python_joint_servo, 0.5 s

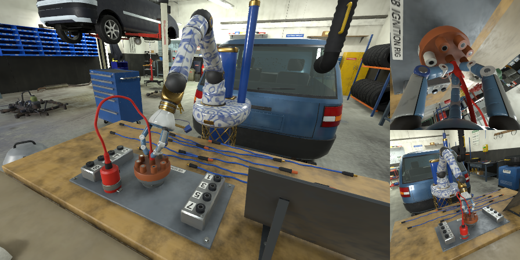R joints -1 41 2 98 -32 13 37, 677 0 122, 51 -8 -86, 85 -8 51, 15, tips 0 -12 143, 14 10 145, -14 9 145. Torso joints 584. Base. Camera 1089 337 432, -84 -37 -39, -42 91 3
arm.servo_j([-0.009, 0.714, 0.040, 1.703, -0.561, 0.225, 0.652])
arm.gripper.move(0.015)
arm.move_thumb(0.000, -0.012, 0.143)
arm.move_index(0.014, 0.010, 0.145)
arm.move_middle(-0.014, 0.009, 0.145)
torso.move(0.584)
base.move(0.000, 0.000, 0.000)

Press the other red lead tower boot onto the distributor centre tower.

arm.servo_j([-0.018, 0.690, 0.031, 1.736, -0.560, 0.216, 0.658])
arm.gripper.move(0.017)
arm.move_thumb(0.000, -0.014, 0.143)
arm.move_index(0.014, 0.010, 0.144)
arm.move_middle(-0.014, 0.009, 0.144)
